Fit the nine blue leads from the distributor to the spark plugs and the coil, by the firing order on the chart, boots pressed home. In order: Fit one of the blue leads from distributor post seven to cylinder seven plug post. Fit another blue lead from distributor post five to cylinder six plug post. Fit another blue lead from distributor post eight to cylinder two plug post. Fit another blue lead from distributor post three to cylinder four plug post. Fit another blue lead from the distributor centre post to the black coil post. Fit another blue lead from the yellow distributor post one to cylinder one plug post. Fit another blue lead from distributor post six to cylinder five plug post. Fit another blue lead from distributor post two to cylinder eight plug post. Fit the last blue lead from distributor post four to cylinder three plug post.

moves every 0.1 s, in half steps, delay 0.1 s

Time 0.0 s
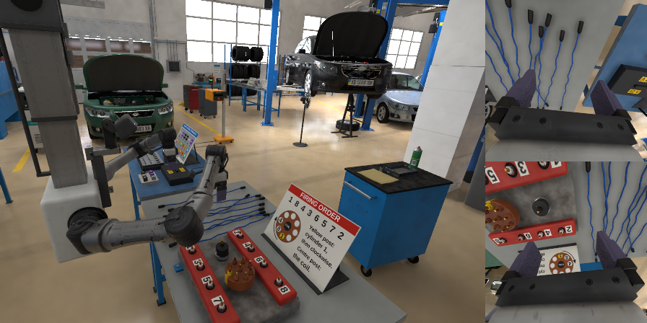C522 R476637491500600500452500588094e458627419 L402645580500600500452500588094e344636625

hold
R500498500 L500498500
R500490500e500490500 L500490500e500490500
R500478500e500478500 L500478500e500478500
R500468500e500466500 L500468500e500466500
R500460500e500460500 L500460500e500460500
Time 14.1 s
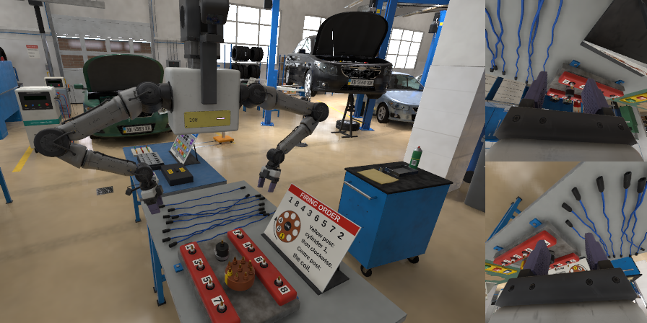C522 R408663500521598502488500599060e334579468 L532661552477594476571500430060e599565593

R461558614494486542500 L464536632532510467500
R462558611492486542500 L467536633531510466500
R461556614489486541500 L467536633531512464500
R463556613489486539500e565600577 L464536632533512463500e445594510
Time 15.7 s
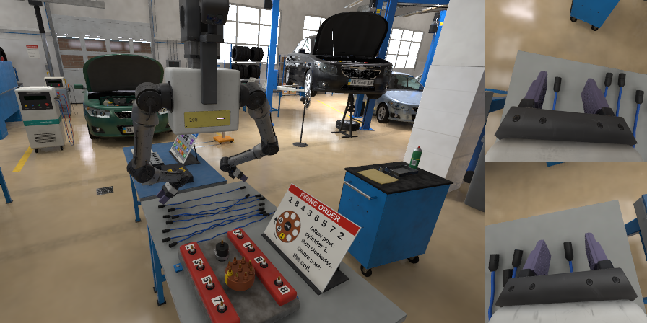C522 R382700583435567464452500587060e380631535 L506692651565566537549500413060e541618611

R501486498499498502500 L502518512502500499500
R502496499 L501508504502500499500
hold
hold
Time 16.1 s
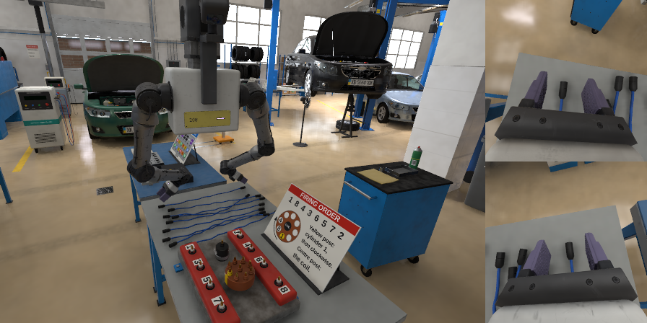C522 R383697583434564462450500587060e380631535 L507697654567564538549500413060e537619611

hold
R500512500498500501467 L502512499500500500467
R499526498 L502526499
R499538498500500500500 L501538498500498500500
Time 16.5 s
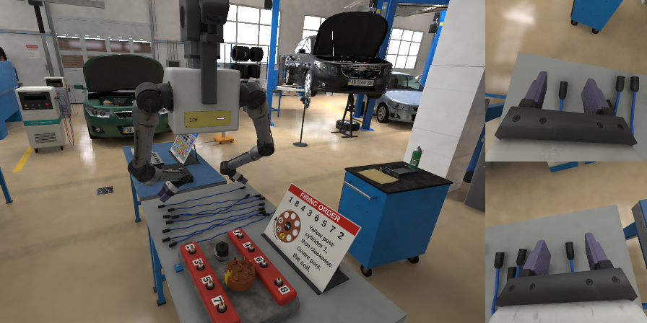C522 R383700583433564462450500587060e381631536 L507700654567564538549500413060e535620611

R499544498 L499544498
R502544499 L499544498
R500538500 L501538502
R501528502 L500528500
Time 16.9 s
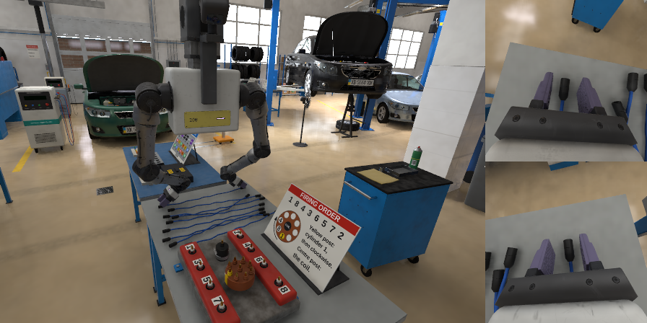C522 R383709582433564462450500587035e386631540 L507709654566564538550500413034e529622609

R500518500 L500518500
R502510499 L500510500
hold
R500504500499500498473 L500504500500500500473
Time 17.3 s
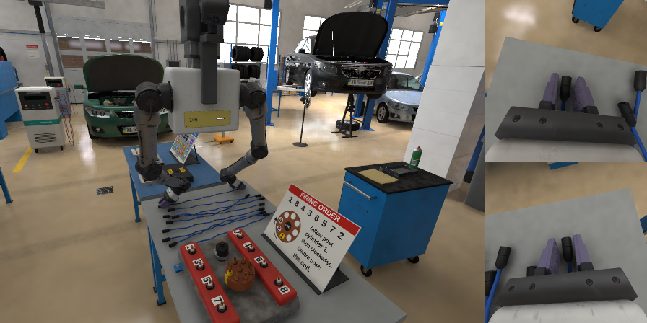C522 R383711582433564462450500587027e387631541 L507711654566564538550500413027e527623609

hold
hold
hold
hold
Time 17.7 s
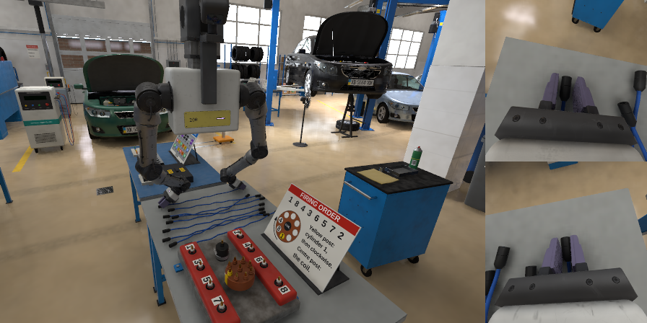C522 R382711583433564462450500587017e387631541 L507711654567564539550500413020e527623609

hold
hold
hold
R505498494504500493500 L501496498496500507500
R505488496508500485500 L499486498492500515500
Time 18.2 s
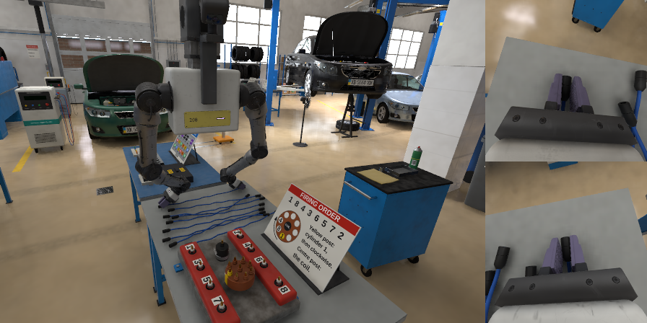C522 R383710583434565462450500587017e386631540 L507710654565566538550500413017e528623609

R506474498512500478500e462500451 L499474498487500520500e557484502
R503464503517500472500e456498444 L495466497483500528500
R506460500519500467500e451494440 L494460493481500533500
R511456495521500465500 L493456485478500538500
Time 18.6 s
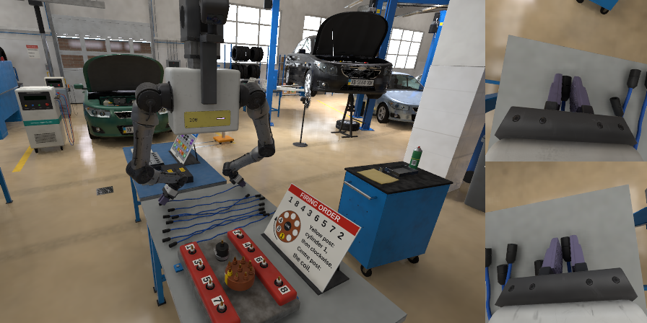C522 R384704583449581471450500587017e377631529 L506704653551581530550500414017e542618610

R522460475521502465500e441484430 L494460452477498536500
R536466445519504465500e443480421 L493466414481498533500
R547474421514506471500 L494476383483496528500
R551482414512506476500 L495484372486496523500
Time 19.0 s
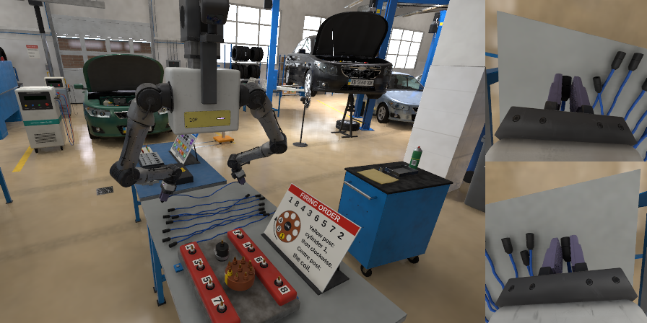C522 R391696573470594484453500588017e366627513 L504696637529594518552501414017e558612605

R555488412510506478500 L495486370485496521500e553490453
R553488411511506480500 L494488368487496519500
R552488409511506480500e490476417 L493488366487494519500
R553486411510506478500e490472419 L494488368487494519500
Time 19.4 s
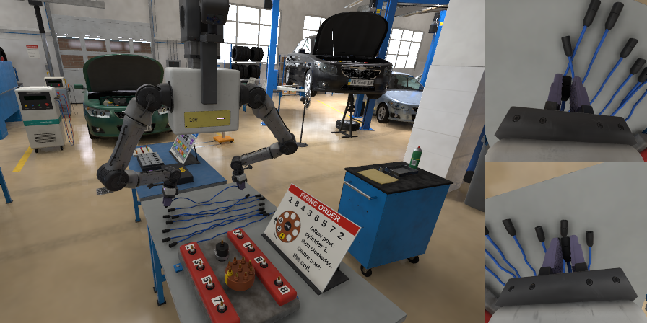C522 R402693554484598493457500590017e363623495 L503693609515598510555500416017e568610596

R553486413508506479500e490468426 L494488368487496519500
R553486413508506479500e488466433 L494488368487496519500
R553486413508506479500e489464434 L492486369487494519500
R551482414510506478500e490462438 L493482371485494519500
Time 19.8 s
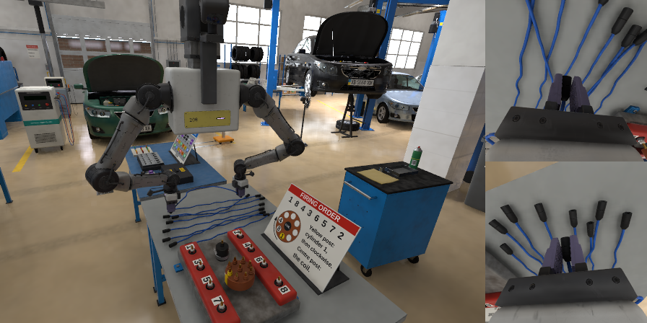C522 R413690536499600499461500592017e360616480 L501690582501600501558500418017e574609586

R552472416509506481500e489458441 L493470373487496519500
R551458418509506481500e486454446 L494458376487496519500
R550444422507506481500e485452448 L494444381488496516500
R545436426507506481500e483450451 L493436387488496514500
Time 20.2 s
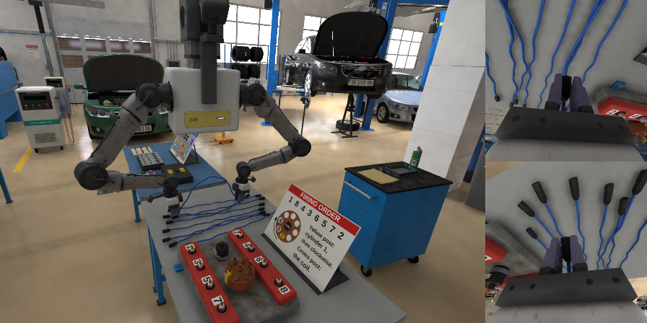C522 R424681518514599505465500594017e358606468 L500681555488599492560500420017e580606576

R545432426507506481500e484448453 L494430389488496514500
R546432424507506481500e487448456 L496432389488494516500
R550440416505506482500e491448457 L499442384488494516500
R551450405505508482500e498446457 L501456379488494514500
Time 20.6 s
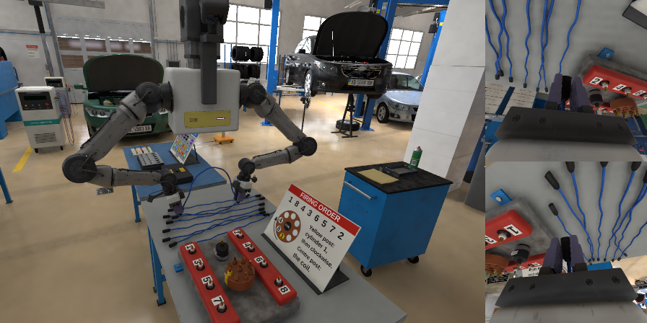C522 R434667502527596509469500595017e355595459 L499667531478596482563501422017e584603565

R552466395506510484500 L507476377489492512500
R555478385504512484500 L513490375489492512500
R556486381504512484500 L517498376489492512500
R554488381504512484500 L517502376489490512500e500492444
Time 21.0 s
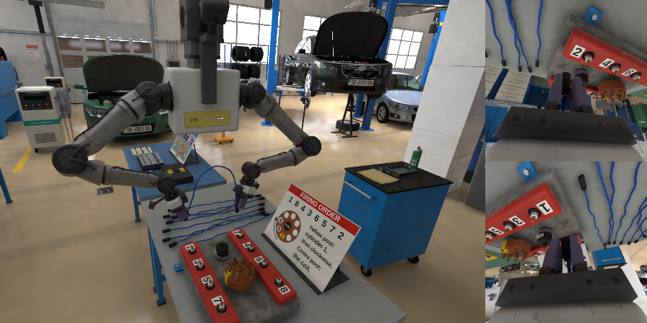C522 R444662481537592509476500597017e355588452 L500664508471592475567500425016e585601556

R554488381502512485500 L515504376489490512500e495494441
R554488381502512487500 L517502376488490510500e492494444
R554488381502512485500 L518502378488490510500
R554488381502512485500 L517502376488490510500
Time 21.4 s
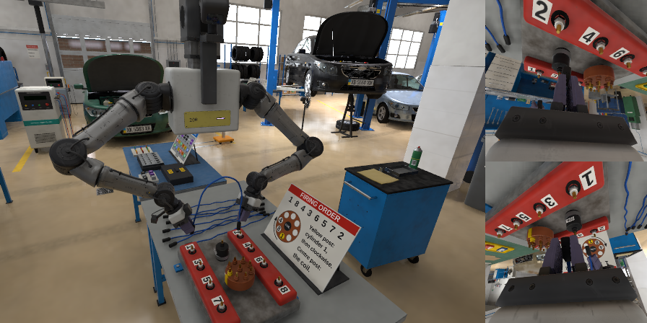C522 R455659456548587508484500599017e360581445 L504665482466588465572500431006e583600544

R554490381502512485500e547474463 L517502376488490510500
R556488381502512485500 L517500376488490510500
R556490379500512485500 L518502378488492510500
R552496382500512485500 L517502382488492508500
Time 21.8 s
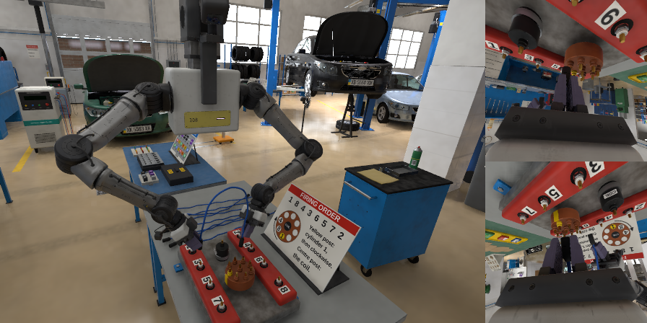C522 R467657431558581504493500600017e370576437 L507665455463582456577500436005e579600532

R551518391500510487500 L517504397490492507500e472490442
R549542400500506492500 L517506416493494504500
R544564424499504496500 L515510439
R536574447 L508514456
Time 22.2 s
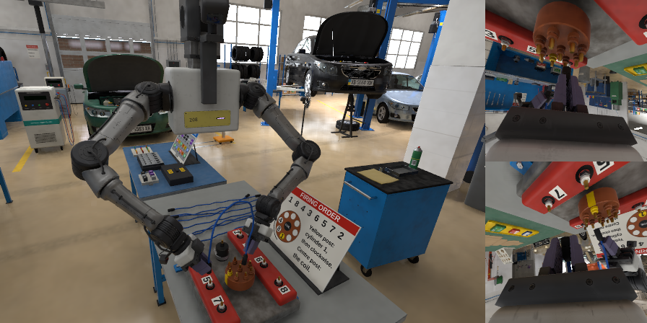C522 R479664406565576501499500600017e387584436 L511667433461577449580500439005e572598517

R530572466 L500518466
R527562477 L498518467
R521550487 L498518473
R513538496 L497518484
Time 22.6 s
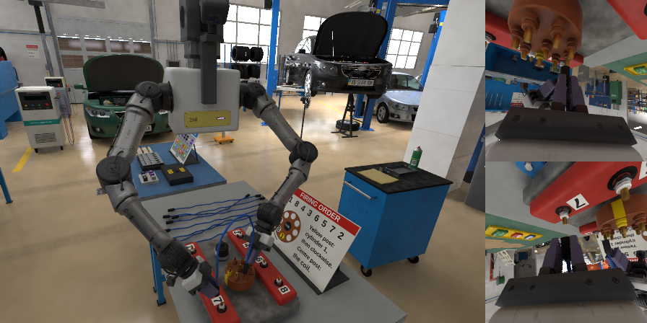C522 R485676400565576500499501600017e401596441 L510669426461576448579500439005e567597512

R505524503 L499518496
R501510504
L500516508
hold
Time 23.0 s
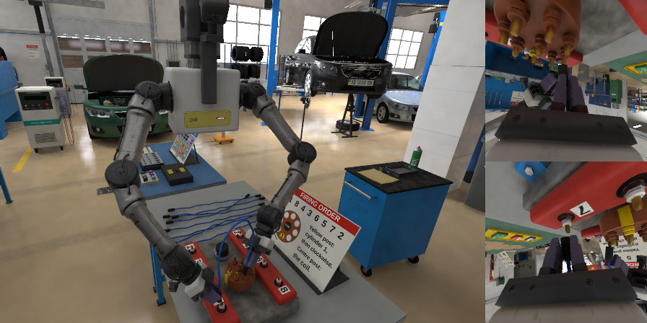C522 R486679399564576500500501600017e403598443 L510670424461576448580500439005e566597510

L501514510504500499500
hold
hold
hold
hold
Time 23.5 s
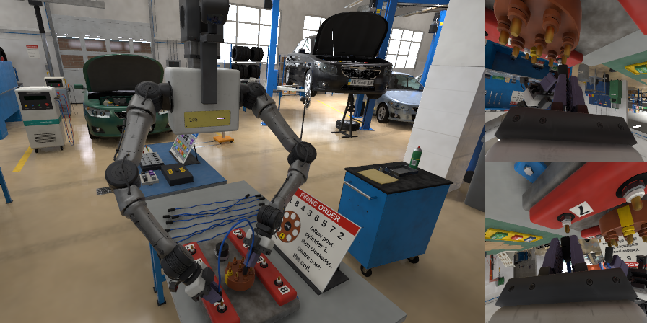C522 R486679400564577500499501600017e403598443 L510670424460575448580500440005e566597510

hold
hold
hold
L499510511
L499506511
